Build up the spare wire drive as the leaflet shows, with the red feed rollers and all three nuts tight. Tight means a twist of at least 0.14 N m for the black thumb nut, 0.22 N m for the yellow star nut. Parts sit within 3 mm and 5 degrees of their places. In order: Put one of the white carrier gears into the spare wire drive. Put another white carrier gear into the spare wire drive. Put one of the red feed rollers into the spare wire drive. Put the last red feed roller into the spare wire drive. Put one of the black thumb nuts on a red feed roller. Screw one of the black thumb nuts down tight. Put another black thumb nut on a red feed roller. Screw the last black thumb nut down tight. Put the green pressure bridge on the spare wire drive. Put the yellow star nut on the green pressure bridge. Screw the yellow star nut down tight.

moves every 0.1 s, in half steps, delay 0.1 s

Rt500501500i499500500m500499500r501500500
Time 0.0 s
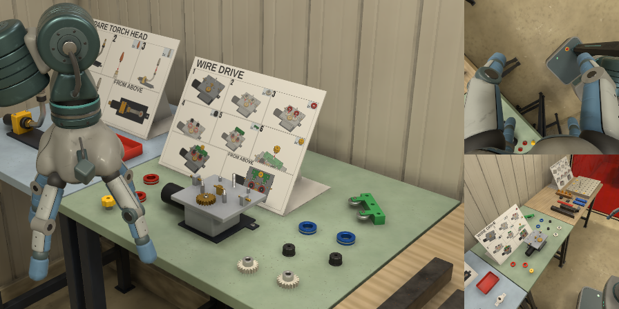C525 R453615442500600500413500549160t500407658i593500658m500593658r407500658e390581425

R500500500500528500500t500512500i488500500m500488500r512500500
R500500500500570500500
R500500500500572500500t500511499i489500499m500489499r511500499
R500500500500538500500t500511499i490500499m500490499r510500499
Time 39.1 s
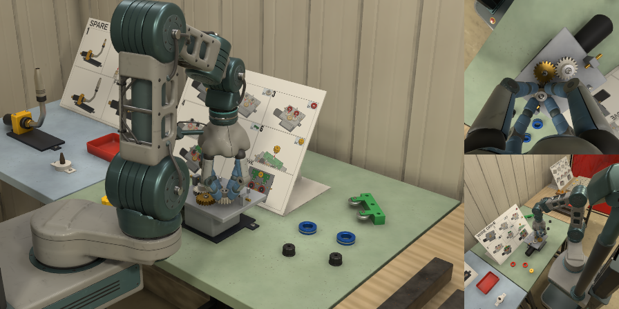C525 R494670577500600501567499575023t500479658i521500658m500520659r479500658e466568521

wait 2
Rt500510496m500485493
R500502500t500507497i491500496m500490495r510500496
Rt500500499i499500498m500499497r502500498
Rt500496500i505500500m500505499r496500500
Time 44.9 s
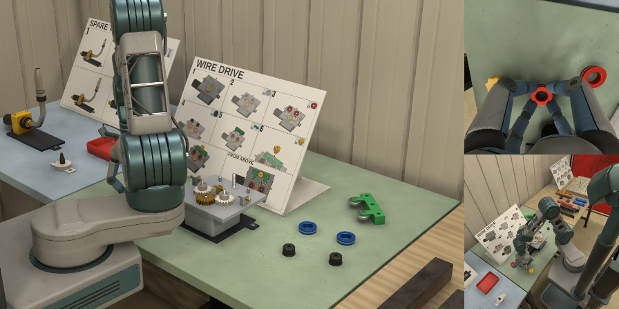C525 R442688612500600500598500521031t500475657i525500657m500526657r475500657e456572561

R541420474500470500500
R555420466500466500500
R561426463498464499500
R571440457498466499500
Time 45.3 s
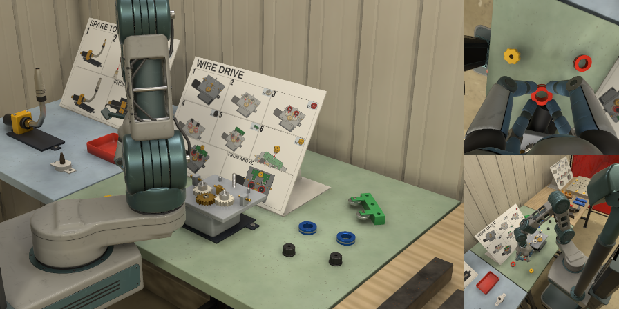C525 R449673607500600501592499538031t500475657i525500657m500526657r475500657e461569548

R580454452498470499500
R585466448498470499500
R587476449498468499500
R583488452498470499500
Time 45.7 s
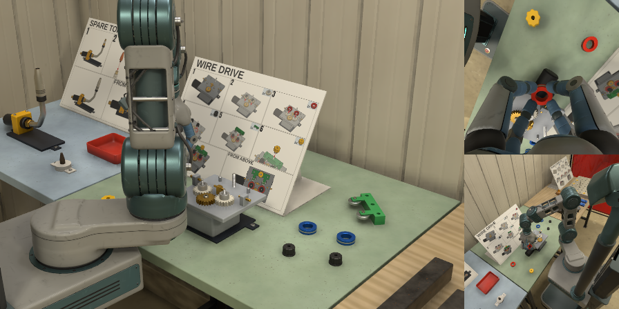C525 R468662596500600500579499561031t500475657i525500657m500526657r475500657e464567529

R574498456498472499500
R551510468498480499500
R530518482498488499500
R513514493
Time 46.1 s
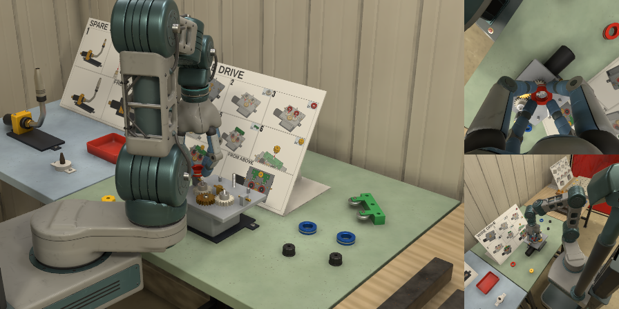C525 R480662588500600500568500574031t500475657i525500657m500526657r475500657e464567525

hold
hold
hold
hold
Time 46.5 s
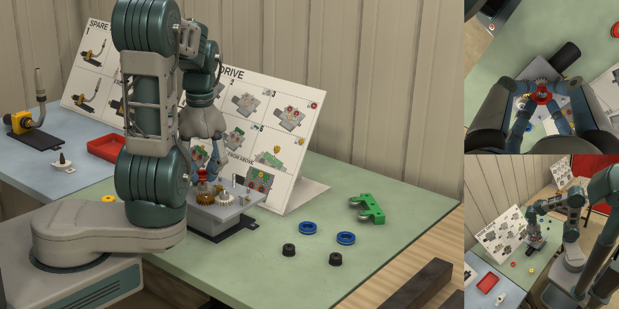C525 R482664587500600499566500575031t500475657i525500657m500526657r475500657e465567525

R500504500502500501500
R500510500
R501514498503500499500
R500514500
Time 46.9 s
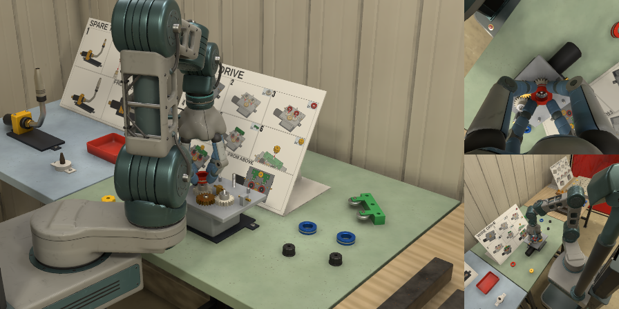C525 R482665588500600500566500575031t500475657i525500657m500526657r475500657e465567525

R500516500
R500518500
R500520500
R500520500
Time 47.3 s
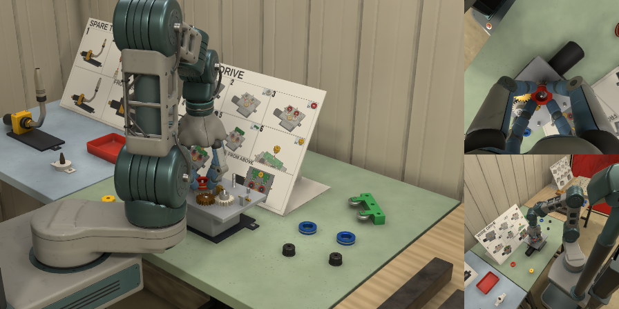C525 R482669587501600501566499575031t500475657i525500657m500526657r475500657e465567526

R500512500
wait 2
Rt500506498i491500496m500491496r509500497
R500502500t500501500i500500501m500501500r499500500
Rt500498500i502500500m500502500r498500500
Rt500496500i504500500m500504500r496500500
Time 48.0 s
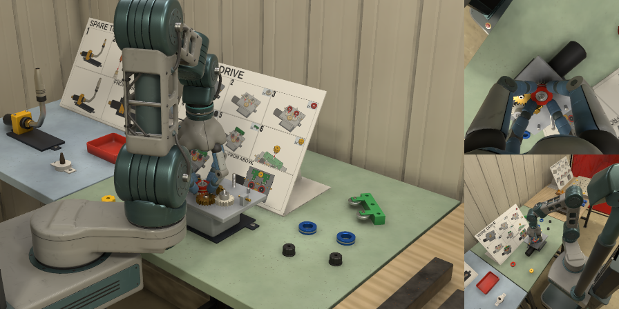C525 R482671587501600501566499575034t500475658i526500658m500527657r473500657e465567528

Rt500492500i507500499m500507500r493500500
Rt500492500r492500501
Rt500496500m500503500r496500500
Rr496500501
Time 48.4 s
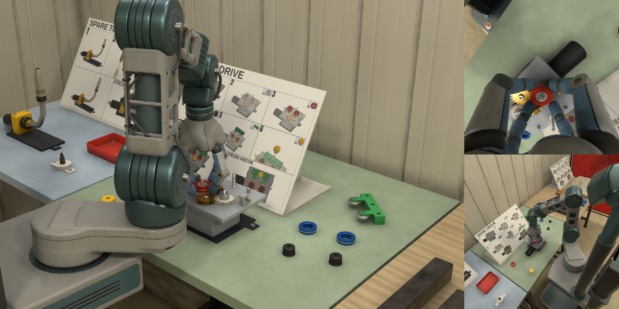C525 R482671588501600501566499575048t500466658i532500657m500534658r469500657e465568528

hold
Rr496500501
hold
Rr495500501
hold
R501496498t500497500i502500500m500502500r492500501
R501478498r491500502
R501460503500498500500t500498500r494500501
R493458517500492500500r501500500
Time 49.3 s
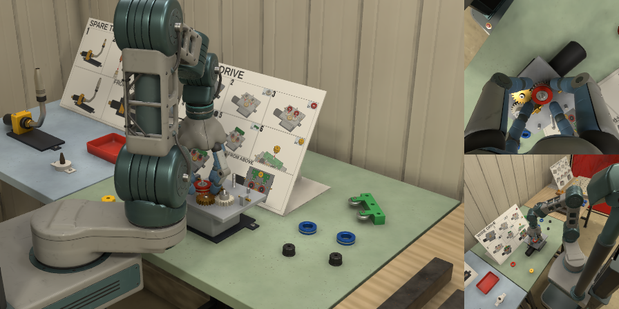C525 R482668587501600501566499575052t500464657i535500657m500535658r461500658e465567525

R485466535500484500500
R475476559499476502500
R463484578497470501500
R453496586498476499500
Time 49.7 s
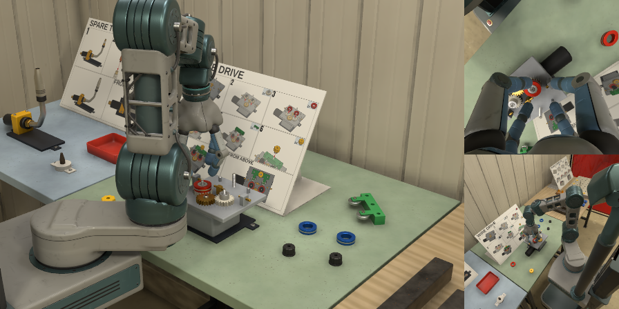C525 R479662594500600501558499582053t500464657i535500657m500536658r463500658e465567529

R447506585500488500500r501500500
R444518579502502501500
R440528574502512501500
R437536571500520500500
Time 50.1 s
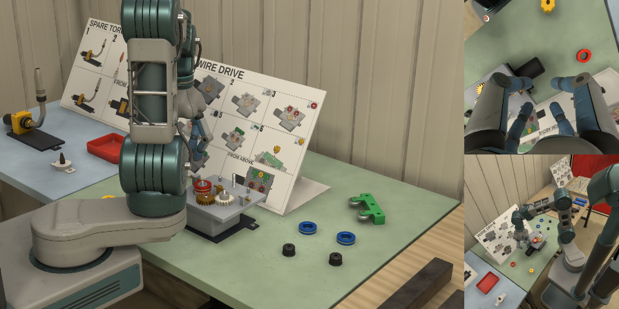C525 R467663614500600500550500586053t500464657i535500657m500536658r464500658e463569550

R436540568500524500500e482520576
R438542564500522500500
R442540562502516501500
R450534555502510501500
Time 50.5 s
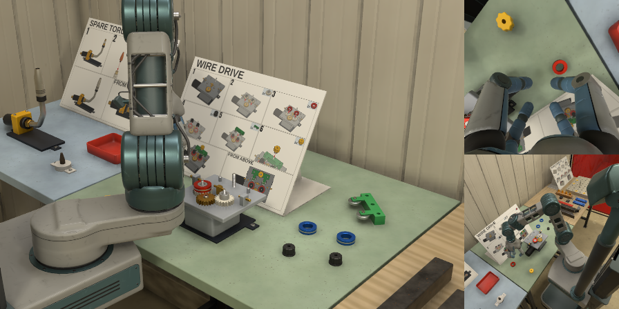C525 R454672628500600499563501578053t500464657i535500657m500536658r464500658e459574567

R462526541502508501500
R481514522
hold
hold
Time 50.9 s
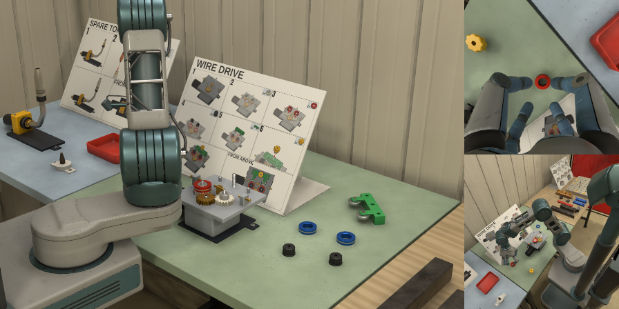C525 R447676636500600499567501574053t500464657i535500657m500536658r464500658e456576574

hold
R500500500
R500504500
R500520500
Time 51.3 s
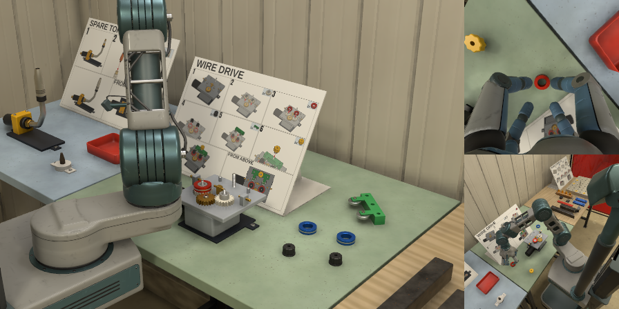C525 R447676636499600500567500574053t500464657i535500657m500536658r464500658e456576573

R497538501501500498500
R497552501
R498554499
R500544500
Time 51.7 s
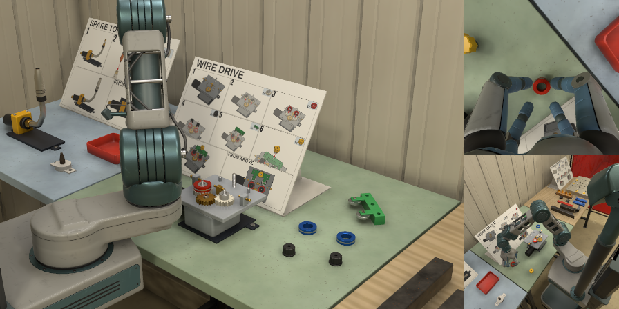C525 R447684636500600500567500574053t500464657i535500657m500536658r464500658e455578577

R502532501
R500518500
hold
R500502500500498500500
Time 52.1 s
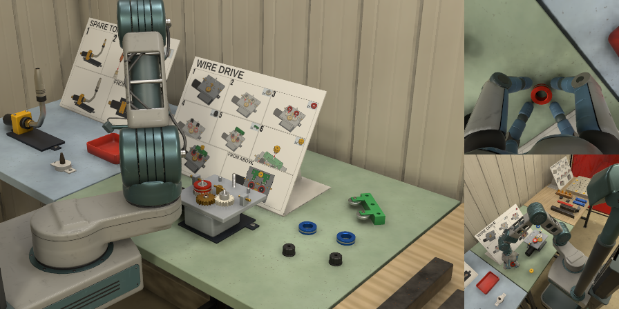C525 R447691636500600500567500574053t500464657i535500657m500536658r464500658e455580580

hold
hold
R501504498t500505500i496500500m500495500r505500500
R501506498
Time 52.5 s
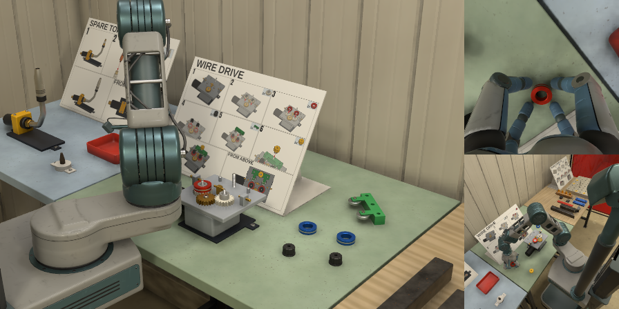C525 R447691636500600500566500575052t500464657i535500657m500536658r464500658e455580581

Rt500505500i496500500m500495500r505500500
Rt500505500i496500500m500495500r506500500
Rt500505500i496500500m500495500
Rt500505500i496500500m500495500r506500500
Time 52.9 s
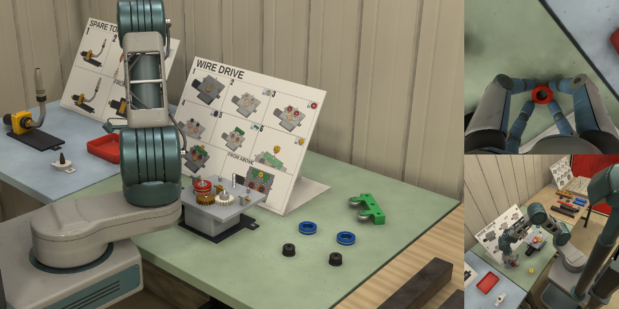C525 R447691636501600500566500575040t500470657i530500657m500530658r468500658e455580580

Rt500505500i496500500m500495500r506500500
Rt500501500i501500500m500499500r506500500
Rt500499500i501500500r506500500
Rt500503499i497500499m500496499r504500499
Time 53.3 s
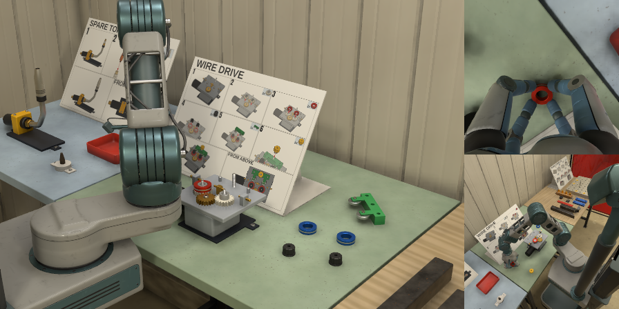C525 R447691636501600500566500575035t500473658i529500658m500528658r473500658e455580580

Rt500508497i489500496m500489496r510500496
Rt500513495i482500493m500482492r516500492
Rt500513494i481500492m500480491r518500491
R499494497t500512495
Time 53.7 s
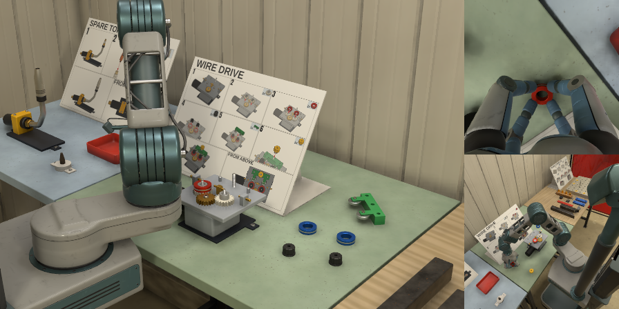C525 R447691636501600500566499575032t500475657i527500657m500526657r475500657e455580580

R503476495r517500492
R515454481
R531440460
R544434444
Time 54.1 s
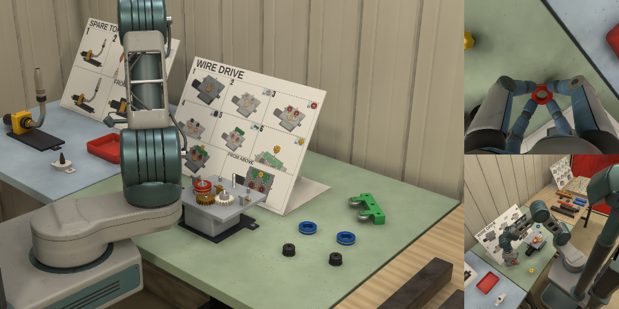C525 R449684633500600500566499575032t500475657i527500657m500526657r476500657e456578576

R551434434
R555436427
R557440424
R560446423
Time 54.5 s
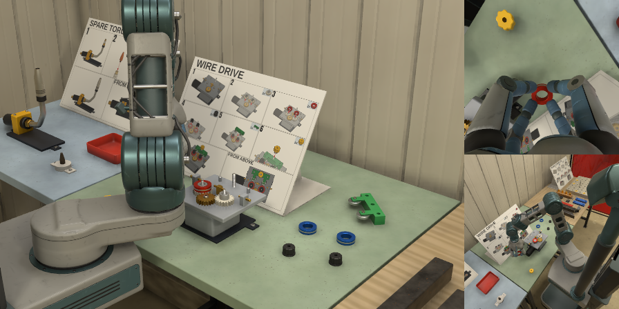C525 R460671619500600501566499575032t500475657i527500657m500526657r476500657e461571558

R563456421498502499500
R567466418
R568478416
R571488415
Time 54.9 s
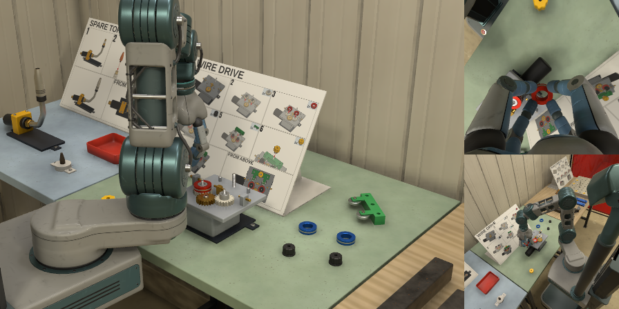C525 R475662600500600501567499575032t500475657i527500657m500526657r476500657e465568533

R571494415
R569500419
R564506423
R552512437
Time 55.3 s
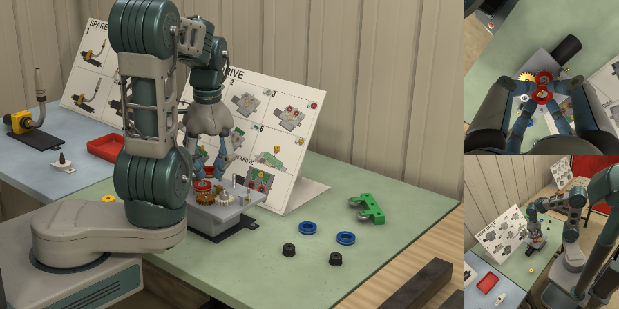C525 R488661584500600501567499575032t500475657i527500657m500526657r476500657e464568523

R534518457
R519518478
R507510492
hold
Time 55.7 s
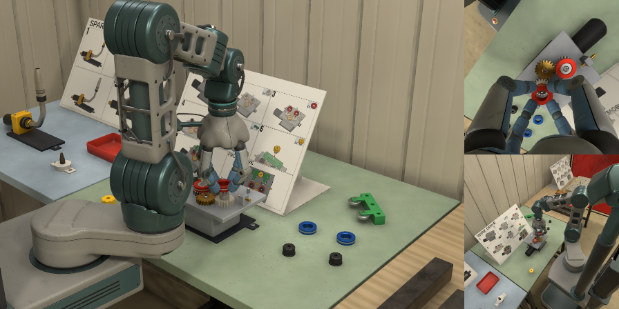C525 R494665576500600500567499575032t500475657i527500657m500526657r476500657e464568519

hold
hold
R501500503
R501502503
R502508501
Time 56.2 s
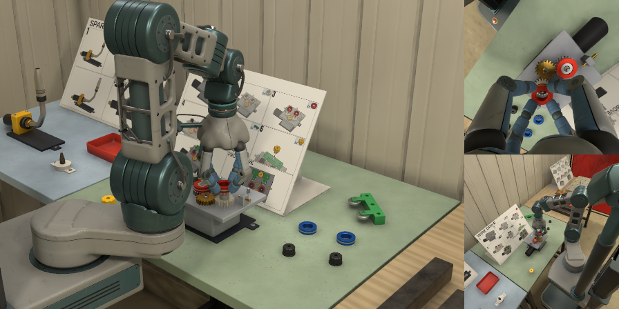C525 R494665576501600500567499575032t500475657i527500657m500526657r476500657e464568519

R500512500
R500516500
R500518500
R500520500
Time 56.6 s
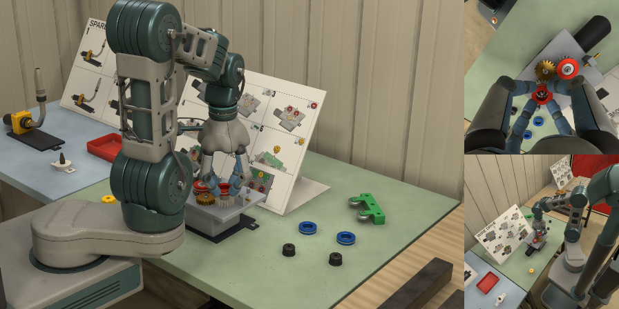C525 R494667576501600500567499574032t500475657i527500657m500526657r476500657e464568520

R500518500
R500512500
hold
hold
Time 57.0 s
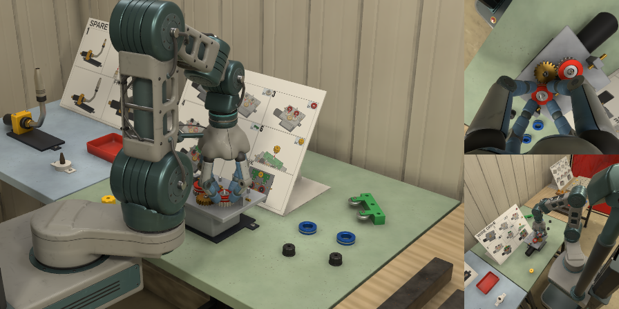C525 R494671576501600500567499574032t500475657i527500657m500526657r475500657e465568522

Rt500509497i486500494m500486494r512500495
R500502500t500503499i495500498m500495498r504500498
R500500500t500499500i501500500m500501500r499500500
Rt500497500i503500500m500503500r497500500
Rt500495500i505500500m500505500r495500500
Rt500493500i507500500m500506500r493500500
Rt500495500i504500500
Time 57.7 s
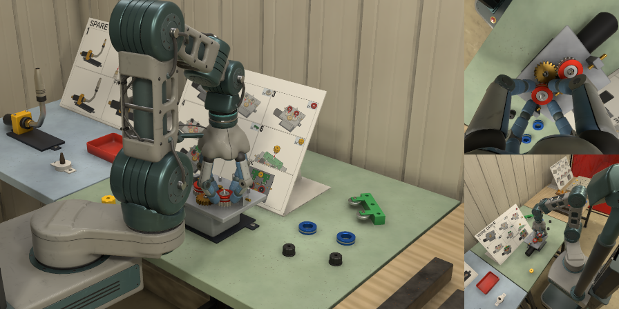C525 R494671576501600500567499574041t500470657i531500657m500530657r471500657e465568522

hold
Rm500501500
Ri502500501
hold
Ri501500501
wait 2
R500476500
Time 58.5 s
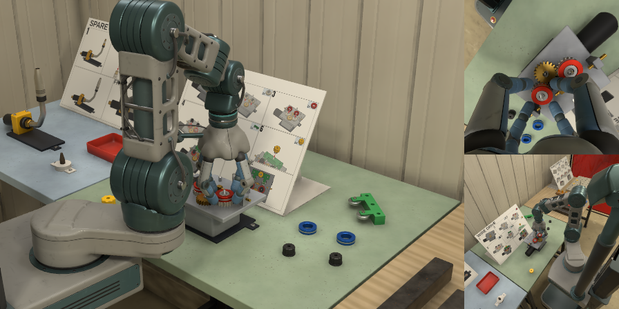C525 R494671576501600500567499574048t500466657i534500658m500534657r467500657e465568522

R504452497500496500500e495498472
R517448489500478500500
R533462477500456500500
R548476469500440500500
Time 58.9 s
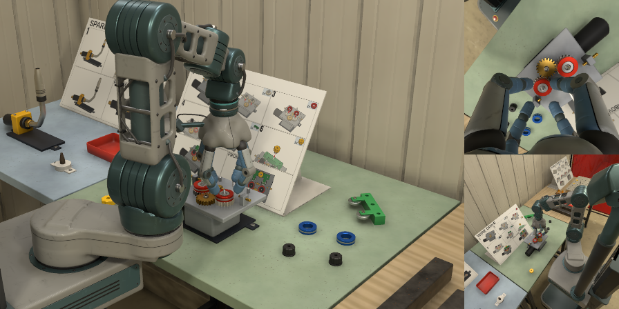C525 R496663575501600500562499579048t500466657i534500658m500534657r467500657e464567518

R559488462500430500500
R566506454498426499500
R568522455498426499500
R565534455498426499500
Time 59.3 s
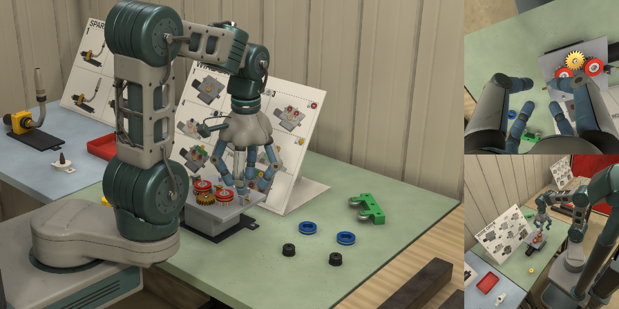C525 R508661567500600501518499598048t500466657i534500658m500534657r466500657e465568516

R562542456500426500500
R559548459501426498500
R555550461499430497500
R545544467499440497500
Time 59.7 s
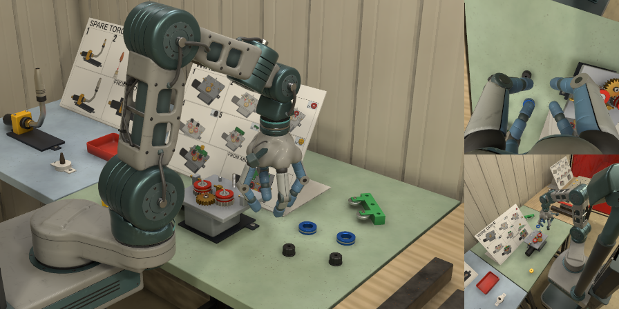C525 R521669558499600501464499593048t500466657i534500658m500534657r466500657e473569517

R534536475501454498500
R517520486501474498500
R506506494
R500500500
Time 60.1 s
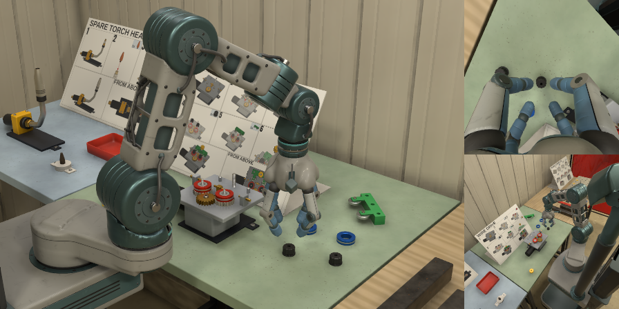C525 R528676553499600501435499576048t500466657i534500658m500534657r466500657e479572518

hold
hold
R499518502498500499500t500504500i495500500m500495500r505500500
R499538502
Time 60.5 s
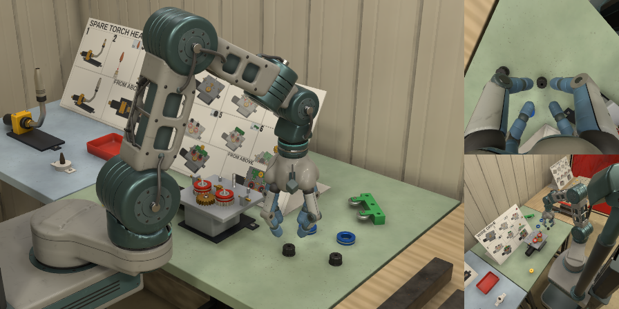C525 R528678553500600500435500576047t500467657i533500658m500533657r467500657e479572519

R499548502t500504500
R500548500t500503499i494500498m500495498r505500498
R500540500t500499500i499500500m500499500r501500500
R500530500t500503499i494500498m500494498r505500498
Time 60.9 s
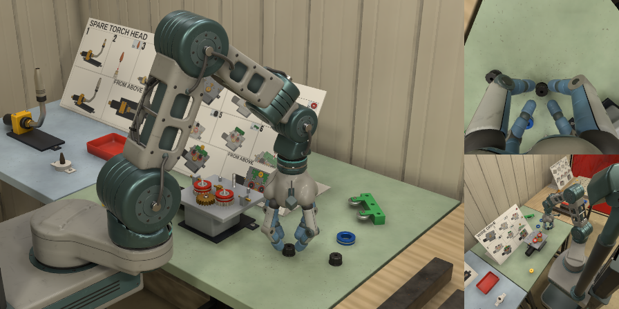C525 R528687553500600500435500576037t500471657i528500657m500528657r472500657e483574522

R500516500t500506498i490500496m500490497r509500497
Rt500508497i488500495m500488495r511500495
Rt500498502i505500502m500505502r496500502
Rm500509503r492500503
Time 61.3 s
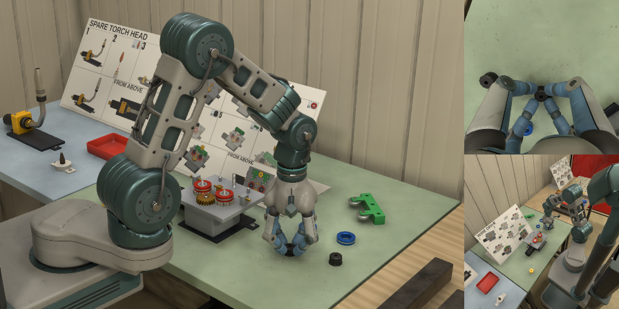C525 R528690553500600500435500576023t500477655i520500654m500519654r479500654e485575523

R498500499500498500500t500495502i510500504m500511504r490500504
Ri504500501m500505501r496500501
Rm500501501
Rt500505500i494500500m500495500r505500500
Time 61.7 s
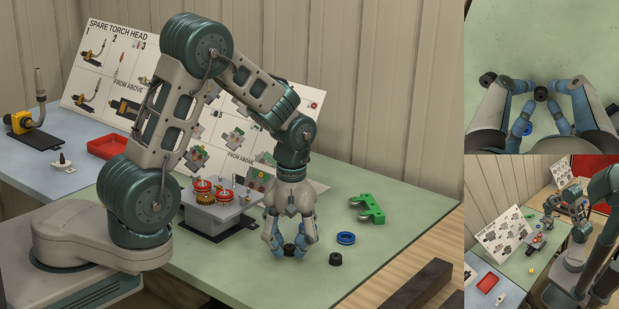C525 R528690553500600500434500575039t500472657i529500658m500529658r471500657e485575523

Rt500504500
Rt500504500m500494500
Rt500505500i494500500m500494500r505500500
Ri494500500m500494500r505500500
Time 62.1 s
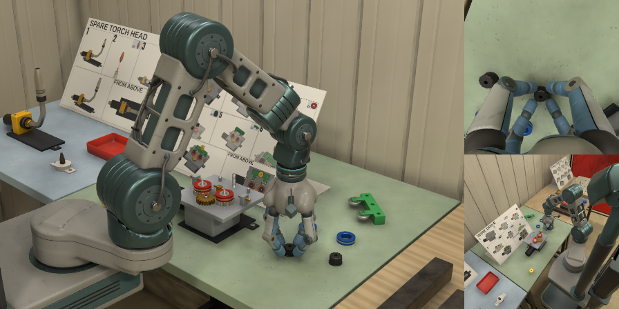C525 R528690553500600500434500575029t500476657i523500658m500524658r475500657e485575523

Rt500505500i494500500m500494500r505500500
Rt500505500i494500500m500494500r505500500
Rt500502499i495500498m500495498r504500498
Rt500508496i487500493m500487493r513500494
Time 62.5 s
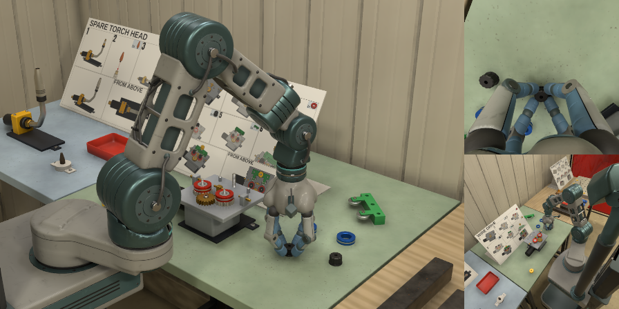C525 R528690553500600500434500575021t500480658i519500659m500520659r479500658e485575523

Rt500513492i479500487m500478487r521500488
Rt500514492i477500486m500477486r523500487
Ri478500487
Rm500478487r522500488
